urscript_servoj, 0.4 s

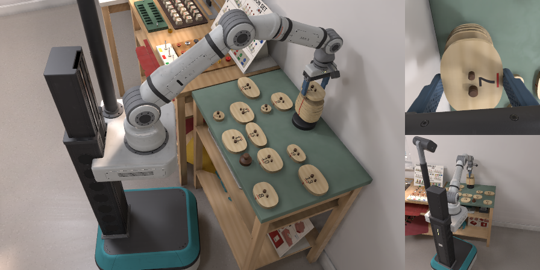R joints -12 47 66 0 67 85, 719 145 186, -1 0 -100, -96 -29 1, 76. Torso joints 486. Base. Camera 183 -897 1156, 6 65 -76, 100 -8 1
servoj([-0.2158, 0.8276, 1.1453, 0.0050, 1.1759, 1.4874])
rq_move(79)
set_torso([0.486])
set_base([0.000, 0.000, 0.0000])

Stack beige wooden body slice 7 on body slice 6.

servoj([-0.2137, 0.8388, 1.1438, 0.0004, 1.1589, 1.4872])
rq_move(104)
set_base([0.000, 0.000, 0.0003])
